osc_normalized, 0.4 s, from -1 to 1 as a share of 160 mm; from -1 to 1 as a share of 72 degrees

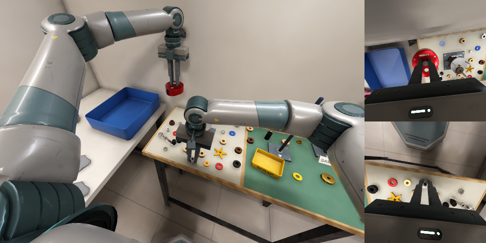R 448 145 801, 0 0 -100, -9 100 0, 18. L 694 358 993, 0 0 -100, 8 -100 0, 19. Base. Camera 131 39 1319, 66 32 -68, 44 -90 0

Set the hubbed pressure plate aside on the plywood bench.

[0.002, 0.000, -0.003, 0.000, 0.000, 0.000, 1.00, 0.000, 0.000, 0.000, 0.000, 0.000, 0.000, 1.00, 0.000, 0.000, 0.000]
